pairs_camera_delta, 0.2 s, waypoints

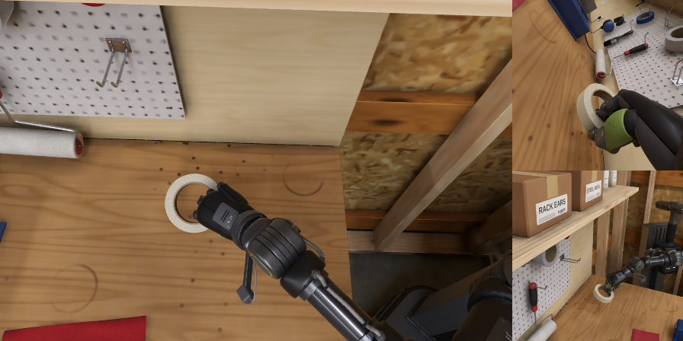R -76 86 762, -3 7 100, -86 -51 1, 11, tips 16 38 112, 25 64 113, 5 65 114, -12 48 55, -26 45 51. Camera 806, 2 -48 -88

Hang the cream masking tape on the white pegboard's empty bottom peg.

position x=-33 y=-41 z=-37 rotation rx=+18.4 ry=-0.5 rz=-0.4 grip=-11 thumb thumb_x=+5 thumb_y=+29 thumb_z=-15 index index_x=-1 index_y=-14 index_z=-4 middle middle_x=+0 middle_y=-16 middle_z=-7 ring ring_x=+0 ring_y=-1 ring_z=+0 little little_x=+0 little_y=+0 little_z=+0
